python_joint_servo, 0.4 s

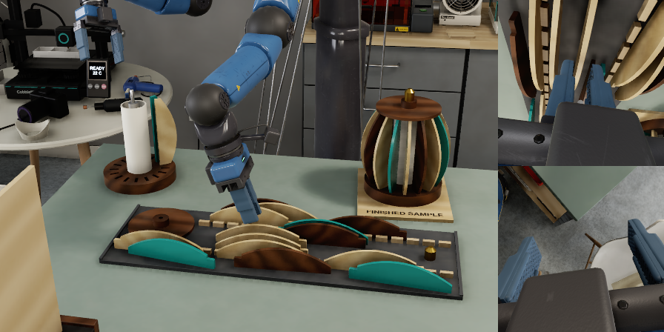R joints -15 23 94 32 -104 -95, 549 23 1072, 3 53 -85, 85 43 31, 94. L joints 49 37 50 -19 -90 -80, 387 680 936, -28 17 -94, -52 -86 0, 17. Torso joints 802. Base. Camera 755 1780 1593, -28 -85 -43, -94 33 -2
right.servo_j([-0.255, 0.406, 1.640, 0.550, -1.812, -1.667])
right.gripper.move(0.094)
left.servo_j([0.856, 0.649, 0.873, -0.331, -1.579, -1.391])
left.gripper.move(0.017)
torso.move(0.802)
base.move(0.000, 0.000, 0.000)

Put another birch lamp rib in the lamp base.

right.servo_j([-0.254, 0.406, 1.641, 0.550, -1.813, -1.667])
left.servo_j([0.858, 0.698, 0.678, -0.327, -1.445, -1.348])
